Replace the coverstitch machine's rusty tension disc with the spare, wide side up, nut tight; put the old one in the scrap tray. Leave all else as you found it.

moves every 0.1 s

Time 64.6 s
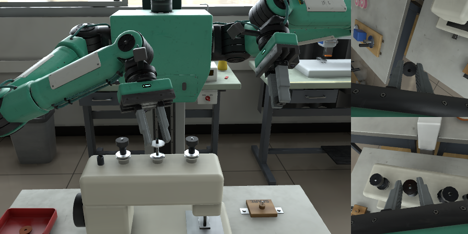C523 R496576393526571434407499463028e398575436 L558557399501574433485566573023e638522482

R499516501
R499512501
R499507502
hold
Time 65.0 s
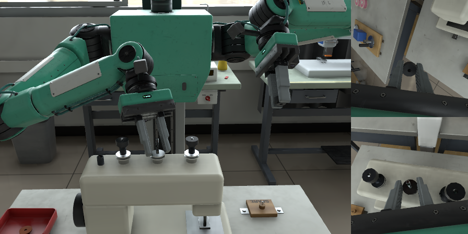C523 R496581393526570434407499463028e397578437 L558557399501574433485566573023e638522482

hold
hold
R499500501500500500510
hold
hold
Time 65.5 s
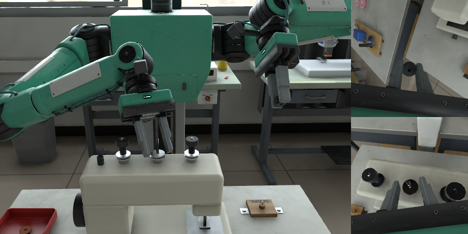C523 R496581393526571434407499463038e397578437 L558557399501574433485566573023e638522482

hold
R499496501
R499491501
R500482501
R499472501
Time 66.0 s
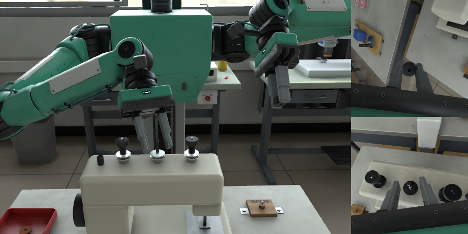C523 R496577393526571434407499463038e397576436 L558557399501574433485566573023e638522482

R490471500
R474476498
R461485497500500500486
R454493496
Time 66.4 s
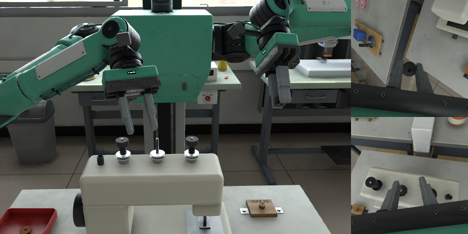C523 R487567392525571434407499463028e390571438 L558557399501574433485566573023e638522482

R455500496
R457505496
R468512498
R483521499
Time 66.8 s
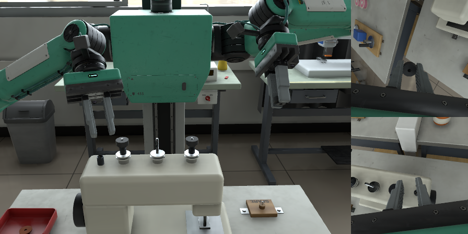C523 R469570390526571434407499463024e375573447 L558557399501574433485566573023e638522482

R494524500500500500500
R499518501
R500509501
R500503501
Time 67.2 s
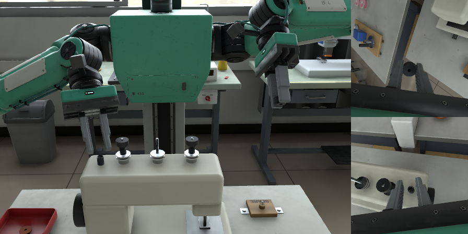C523 R468578390526571434407500463024e372578451 L558557399501574433485566573023e638522482

hold
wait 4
R500499502
hold
R500499501
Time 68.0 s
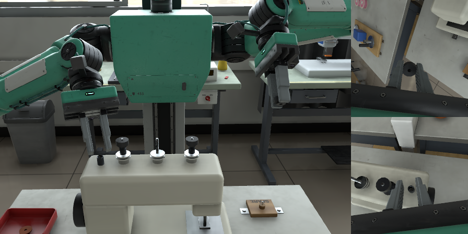C523 R468578390526571434407500463024e372578451 L558557399501574433485566573023e638522482

hold
hold
R500504501
R500509502
R499510502
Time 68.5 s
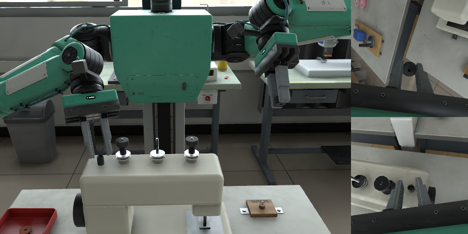C523 R468581390526571434407500463024e372579451 L558557399501574433485566573023e638522482

R499509501
R499506501
hold
hold
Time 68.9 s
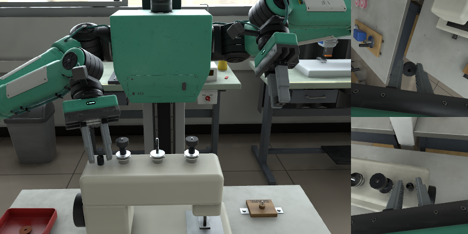C523 R468583390526571434407500463024e372580452 L558557399501574433485566573023e638522482

R500499501500500500484
hold
hold
hold
R499498501
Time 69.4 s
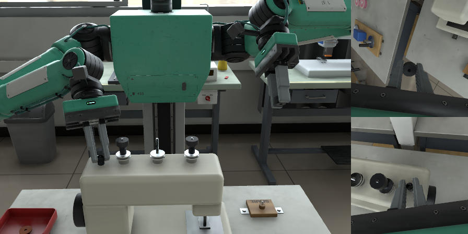C523 R468583390526571434407500463013e372580452 L558557399501574433485566573023e638522482

R499493501
R500485501
R500473501
R502464501
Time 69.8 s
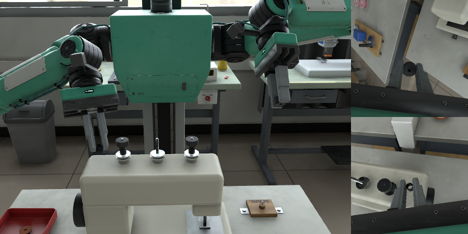C523 R468575390526571434407500463013e373577450 L558557399501574433485566573023e638522482

R515464503
R529472504
R542484505e538486474
R548495506
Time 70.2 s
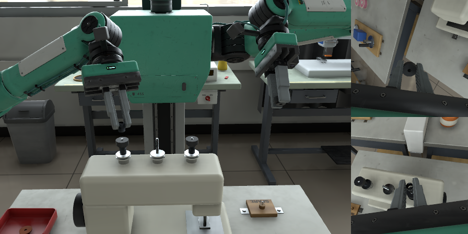C523 R482565391526571434407499463013e384570441 L558557399501574433485566573023e638522482

R546500506
R538502506
R523507504
R509510502
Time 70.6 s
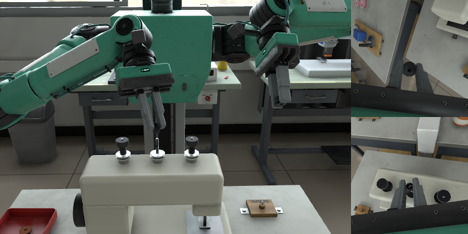C523 R496568393525571434407499463013e399569434 L558557399501574433485566573023e638522482

R501507501
hold
hold
hold
R499503501
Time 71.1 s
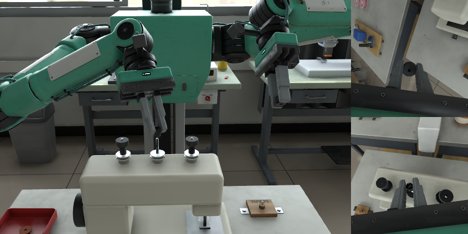C523 R496569393526571434407499463013e399571434 L558557399501574433485566573023e638522482

R498508500
R498514500
R499517501
R499516502
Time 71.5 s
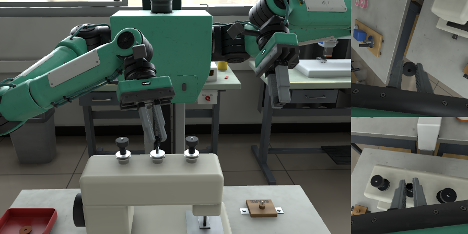C523 R496575393526571434407499463013e398574436 L558557399501574433485566573023e638522482

R499513502
R499507501
R499502501500500500513
hold
